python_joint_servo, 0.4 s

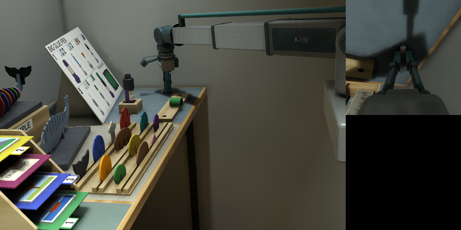R joints 45 85 241 241 -2 -78 110, 723 -698 20, 6 -12 -99, 42 -90 14, 12. Torso joints 681. Base. Camera 259 1172 540, 22 -92 -32, -98 -21 -7
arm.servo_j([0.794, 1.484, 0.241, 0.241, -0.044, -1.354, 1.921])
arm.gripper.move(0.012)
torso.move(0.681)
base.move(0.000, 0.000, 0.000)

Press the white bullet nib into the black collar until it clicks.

arm.servo_j([0.782, 1.537, 0.237, 0.237, -0.045, -1.407, 1.931])
arm.gripper.move(0.000)
